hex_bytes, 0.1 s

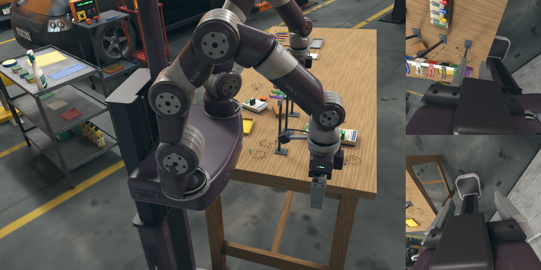R 223 626 648, 0 100 0, -31 0 -95, 94. L 295 639 1211, 1 100 -1, -34 -1 -94, 31. Base. Camera 978, -5 56 82, 100 9 0

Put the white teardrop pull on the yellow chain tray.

8008008008008008000007976FB7E9800800800AC4800800800
